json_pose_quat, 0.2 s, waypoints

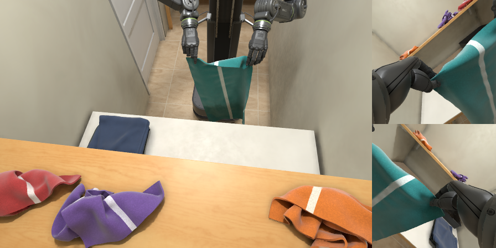R 530 -94 341, 35 6 -93, 92 16 36, 0, tips 14 46 103, 13 55 105, 5 38 53, -8 36 47, -18 35 43. L 522 120 333, 38 -12 -92, -92 5 -38, 0, tips 14 -33 104, 18 -44 106, 4 -42 106, -10 -38 102, -23 -39 92. Base. Camera 1145 22 977, -45 -15 -88, -15 98 -9
{"right": {"position": [0.530, -0.094, 0.341], "rotation": [0.118, 0.633, 0.752, 0.139], "gripper": 0.000, "thumb": [0.014, 0.046, 0.103], "index": [0.013, 0.055, 0.105], "middle": [0.005, 0.038, 0.053], "ring": [-0.008, 0.036, 0.047], "little": [-0.018, 0.035, 0.043]}, "left": {"position": [0.522, 0.120, 0.333], "rotation": [0.100, -0.668, 0.716, -0.175], "gripper": 0.000, "thumb": [0.014, -0.033, 0.104], "index": [0.018, -0.044, 0.106], "middle": [0.004, -0.042, 0.106], "ring": [-0.010, -0.038, 0.102], "little": [-0.023, -0.039, 0.092]}, "base": [0.000, 0.000, 0.000]}

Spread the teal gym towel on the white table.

{"right": {"position": [0.544, -0.094, 0.295], "rotation": [0.102, 0.635, 0.756, 0.118], "thumb": [0.020, 0.081, 0.076], "index": [0.021, 0.016, 0.081], "ring": [-0.009, 0.035, 0.047]}, "left": {"position": [0.531, 0.121, 0.284], "rotation": [0.089, -0.671, 0.722, -0.142], "thumb": [0.019, -0.073, 0.077], "index": [0.015, -0.017, 0.091], "middle": [0.004, -0.029, 0.098], "little": [-0.023, -0.040, 0.092]}}
